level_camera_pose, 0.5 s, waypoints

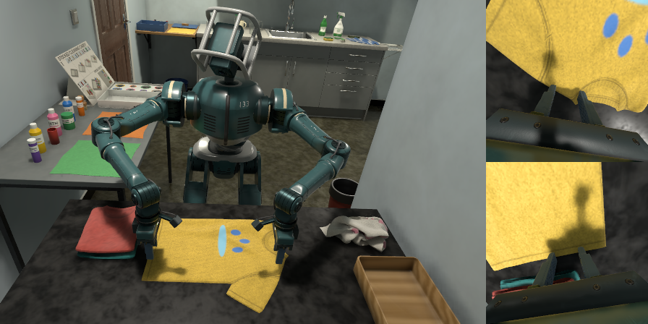R -221 757 694, 1 100 0, 3 0 -100, 42. L 170 757 703, 0 100 -1, -2 1 100, 42. Base. Camera 1540, 4 52 85, 100 -8 0
R445689424501600500503500400042 L542689426500600499498501600042 B500500500

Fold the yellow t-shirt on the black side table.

R445697423501600500503500400042 L543696425500600499498501600042
